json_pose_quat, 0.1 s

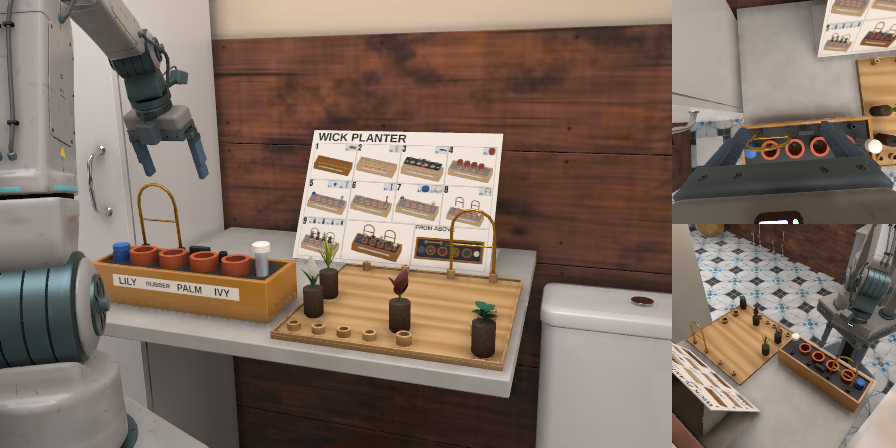R 476 355 232, 35 13 -93, 36 -93 0, 104. Camera -190 -641 427, 72 65 -25, 67 -75 -2
{"arm": {"position": [0.476, 0.355, 0.232], "rotation": [0.034, -0.964, -0.183, -0.189], "gripper": 0.104}}

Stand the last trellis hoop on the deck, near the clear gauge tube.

{"arm": {"position": [0.511, 0.313, 0.244], "rotation": [0.036, -0.963, -0.182, -0.195]}}
